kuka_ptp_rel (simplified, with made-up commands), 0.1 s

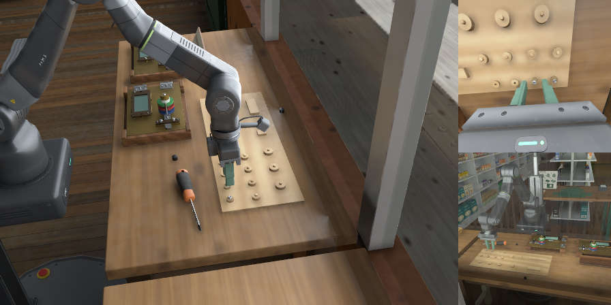R joints 11 49 77 0 53 -11, 590 -173 39, 0 0 -100, 0 -100 0, 31. Torso joints 503. Base. Camera 480 -1080 815, 10 79 -61, 99 -16 -4

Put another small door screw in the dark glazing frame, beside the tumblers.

PTP_REL {A1 0.00, A2 0.48, A3 0.15, A4 0.00, A5 -0.63, A6 0.00}
GRIP(23.1)
